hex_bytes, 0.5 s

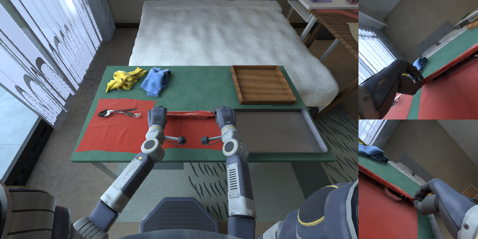R 179 616 439, -1 78 62, 0 -62 78, 0, tips 16 43 122, 23 54 124, 5 54 123, -10 43 56, -22 42 51. L -75 615 439, 0 78 62, 0 62 -78, 0, tips 16 -43 123, 24 -54 125, 6 -52 124, -10 -43 56, -22 -42 51. Base. Head 0 57. Camera 1453, 0 83 56, 100 0 0

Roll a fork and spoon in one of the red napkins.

7F97B38148007E980EFF480080080080080080080080080080080080080080080080B84E81B8037F780DFF3800800800800800800800800800800800800800800800800800800800800
